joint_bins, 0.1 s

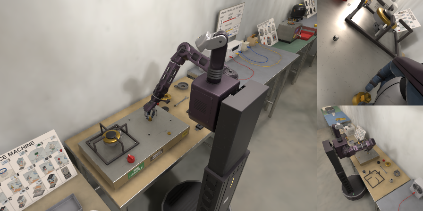R joints 102 11 -144 104 7 -4 92, 425 46 112, 0 0 -100, 21 98 0, 10, tips 12 24 104, 13 56 106, 5 36 61, -8 33 53, -18 32 48. Torso joints 744. Base. Camera -375 757 1030, 56 -56 -61, -70 -71 0

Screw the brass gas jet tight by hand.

119 128 139 107 91 168 128 24 128 130 129 128 126 128 128 128 128 128 129 129 128 128 128 129 128 128 128
